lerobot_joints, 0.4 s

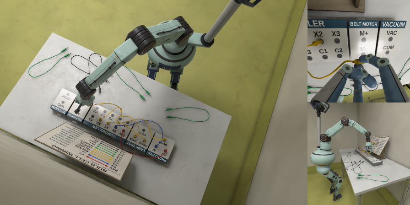R joints 46 43 75 -2 50 95, 399 -476 124, -2 -16 -99, -76 -64 12, 18, tips 0 28 99, 12 3 142, -11 3 142. Torso joints 269. Base. Camera 809 -206 1531, -31 8 -95, -9 99 11
{"j1.pos": 46.2, "j2.pos": 42.8, "j3.pos": 75.4, "j4.pos": -1.7, "j5.pos": 50.4, "j6.pos": 94.7, "grip.pos": 13, "thumb_x.pos": 0.0, "thumb_y.pos": 27.7, "thumb_z.pos": 99.5, "index_x.pos": 11.7, "index_y.pos": 3.0, "index_z.pos": 142.5, "middle_x.pos": -11.0, "middle_y.pos": 2.8, "middle_z.pos": 142.3, "t1.pos": 269.2, "forward.pos": 0.0, "left.pos": 0.0, "turn_left.pos": 0.0}

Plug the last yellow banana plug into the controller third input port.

{"j1.pos": 53.1, "j2.pos": 40.3, "j3.pos": 82.2, "j4.pos": 23.1, "j5.pos": 47.2, "j6.pos": 78.9, "grip.pos": 2, "thumb_x.pos": 0.0, "thumb_y.pos": 27.6, "thumb_z.pos": 99.5, "index_x.pos": -1.9, "index_y.pos": 0.5, "index_z.pos": 135.1, "middle_x.pos": 3.3, "middle_y.pos": 1.2, "middle_z.pos": 135.2, "t1.pos": 269.2, "forward.pos": 0.0, "left.pos": 0.0, "turn_left.pos": 0.0}
